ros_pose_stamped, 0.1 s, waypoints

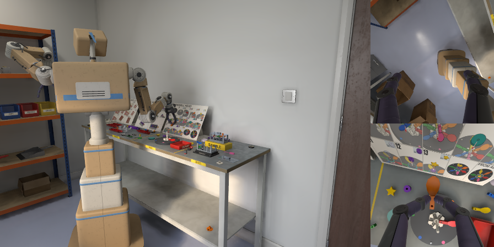R 245 -557 132, 19 -23 -96, -76 -65 0, 5, tips 0 -11 145, 0 11 146. L 335 351 380, 0 0 -100, 0 -100 0, 126, tips 0 75 146, 0 -74 147. Base. Camera -1648 -141 501, 95 -26 -19, -27 -96 -1
right_pose: {position: {x: 0.2449, y: -0.5574, z: 0.1321}, orientation: {x: 0.899, y: -0.412, z: 0.135, w: 0.064}}
right_gripper: {position: 0.0049}
right_thumb: {thumb_x: 0.0000, thumb_y: -0.0106, thumb_z: 0.1453}
right_index: {index_x: 0.0000, index_y: 0.0109, index_z: 0.1457}
left_pose: {position: {x: 0.3351, y: 0.3506, z: 0.3797}, orientation: {x: -1.000, y: 0.000, z: 0.001, w: 0.001}}
left_gripper: {position: 0.1261}
left_thumb: {thumb_x: 0.0000, thumb_y: 0.0746, thumb_z: 0.1460}
left_index: {index_x: 0.0000, index_y: -0.0740, index_z: 0.1466}
base: {forward: 0.0000, left: 0.0000, turn_left: 0.000}

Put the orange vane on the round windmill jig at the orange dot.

right_pose: {position: {x: 0.1816, y: -0.5405, z: 0.1078}, orientation: {x: 0.764, y: -0.634, z: 0.110, w: 0.038}}
right_gripper: {position: 0.0000}
right_thumb: {thumb_x: 0.0000, thumb_y: -0.0022, thumb_z: 0.1414}
right_index: {index_x: 0.0000, index_y: -0.0026, index_z: 0.1397}
left_pose: {position: {x: 0.3353, y: 0.3502, z: 0.3797}, orientation: {x: -1.000, y: 0.000, z: 0.001, w: 0.000}}
base: {forward: -0.0007, left: -0.0002, turn_left: -0.001}
